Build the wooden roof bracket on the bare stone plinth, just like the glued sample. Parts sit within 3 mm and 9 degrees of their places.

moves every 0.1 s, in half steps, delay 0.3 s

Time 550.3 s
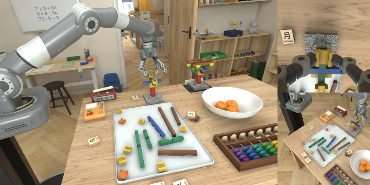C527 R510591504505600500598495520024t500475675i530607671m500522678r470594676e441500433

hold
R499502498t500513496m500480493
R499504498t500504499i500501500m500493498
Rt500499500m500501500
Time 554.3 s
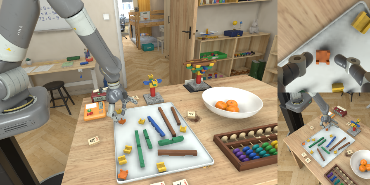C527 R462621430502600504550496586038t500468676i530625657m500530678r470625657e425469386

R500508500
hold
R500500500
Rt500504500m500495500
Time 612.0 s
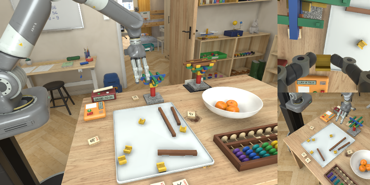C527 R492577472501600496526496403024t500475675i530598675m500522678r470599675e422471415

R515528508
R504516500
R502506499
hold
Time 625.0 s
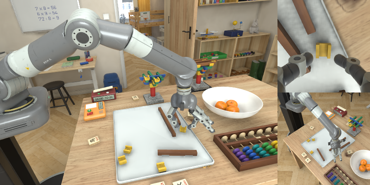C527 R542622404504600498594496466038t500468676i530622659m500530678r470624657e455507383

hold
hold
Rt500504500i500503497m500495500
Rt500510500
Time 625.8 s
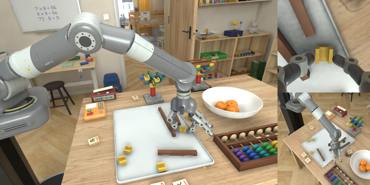C527 R542627404503600498594496466029t500473676i530621660m500526678r470624657e456509383

Rt500514495i500498501m500479492r500495505
Rt500519493i500494504m500473489r500493506
Ri500493505r500492506
Rt500518493i500495504m500473489r500492506
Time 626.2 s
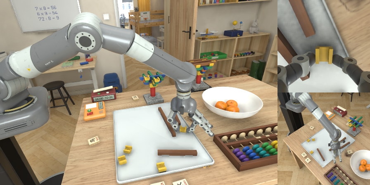C527 R542626404503600498594496466026t500474676i530620661m500523678r470623658e456509383

Ri500498501r500492506
Rm500474489r500492505
Rr500492505
R500496500i500502498r500492505
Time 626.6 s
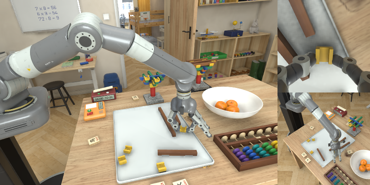C527 R542627404503600498594496466024t500476675i530608670m500523678r470614665e456509383

R500476500m500473489r500492505
R499452503r500492505
R495424521500496500500
R491408546500490500500e477452512
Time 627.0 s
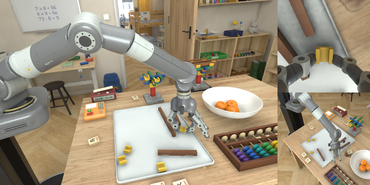C527 R542626404503600498594496466024t500476675i530603674m500523678r470605671e456509383

R487404573500484500500
R483410591500480500500
R480418602500478500500
R479422604498476501500
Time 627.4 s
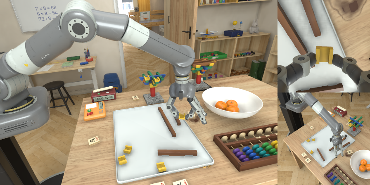C527 R540608411504600499596495471024t500476675i530602674m500523678r470598675e452500384

R478422607499476503500
R477424610501476502500
R478430612500474500500
R479438613500476500500e495508555
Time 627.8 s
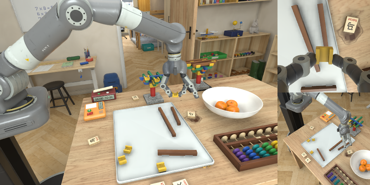C527 R536590434505600499599495489024t500476675i530602674m500523678r470598675e447492394

R478456616500478500500e501518556
R478474612500482500500
R479496597500486500500
R484516576500490500500
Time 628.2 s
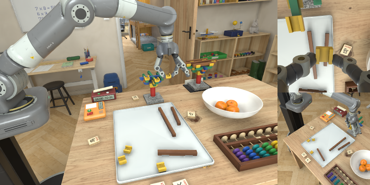C527 R531575459505600500600495507024t500476675i530602674m500523678r470598675e444491406

R492526545
R497528520
R498518505
hold
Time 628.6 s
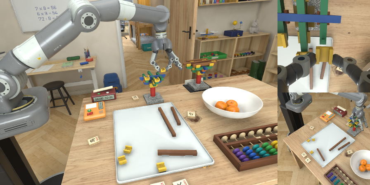C527 R527575479505600500598496517024t500476675i530602674m500523678r470598675e445496419

hold
hold
R500508500502498499500
R500518500
R500520500500498500500
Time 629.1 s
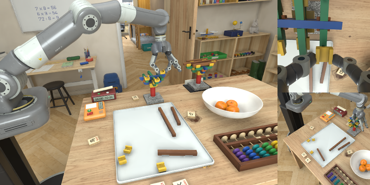C527 R526578480505600500598495517024t500476675i530602674m500523678r470598675e445498420

R500518500
R500514500
R500508500
R500506500
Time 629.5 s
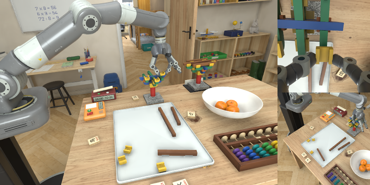C527 R527581480505600501598495518024t500476675i530602674m500523678r470598675e446498420

R500506500
hold
hold
R500500500
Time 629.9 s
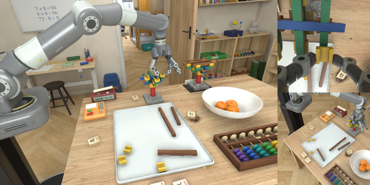C527 R526584480505600501598495518024t500476675i530602674m500523678r470598675e446499420

hold
Rt500513496i500505497m500480493
R500502500t500505499i500502499m500493498
R498504501t500499500i500501500m500501500
R498504501t500498500m500502500
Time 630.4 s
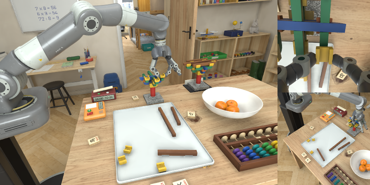C527 R527584480505600501598495518024t500476675i530602674m500523678r470598675e446499420

Rt500497500m500503500
Rt500497500i500499501
Rt500497500i500503498r500505497
Ri500510494m500501500r500512493
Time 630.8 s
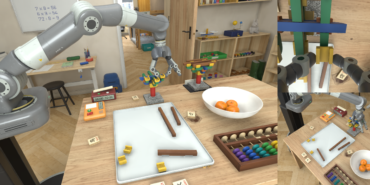C527 R526585480505600501598495518028t500474676i530602674m500525678r470598675e446499420

Ri500513491r500518488
Rt500499500i500518487m500501500r500518487
R500496500t500499500r500514490
R500478500i500507495r500510493
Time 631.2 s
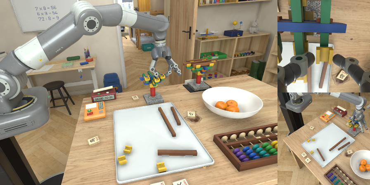C527 R526585480505600501598495518033t500471676i530603673m500527678r470602673e446499420

R497458495i500505495r500506495
R489440474500502500500i500505495
R474436448500506500500
R461454419500508500500r500504496e463422427
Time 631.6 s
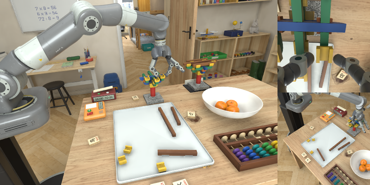C527 R526583480505600501598495518034t500470676i530619662m500528678r470622659e446499420

R451480399501510502500t500498500m500502500
R448504390501512502500
R445518389499512503500
R445530389499514503500
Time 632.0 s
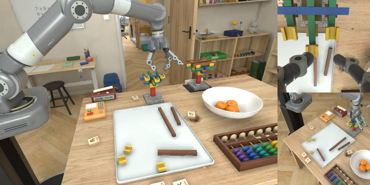C527 R521571470506600501599494515035t500470676i530624657m500528678r470621660e439485410

R447538392499516503500
R448546394499516503500
R449552396499516503500
R450556398499516503500
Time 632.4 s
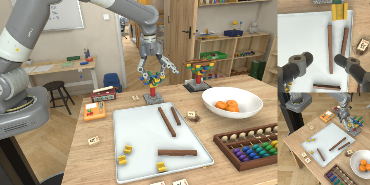C527 R509574445506600501600494505038t500468676i530624657m500530678r470622660e427471394

R451558399501516502500e475488461
R451558399500516500500e479490461
R452556398498514501500e480492467
R451556399499514503500
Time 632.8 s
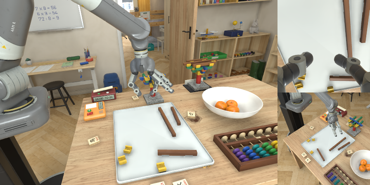C527 R498586421505600500600495492038t500468676i530624657m500530678r470622660e418465386

R451558399501514502500
R454556405500512500500
R457556412498510501500
R465552430498508501500
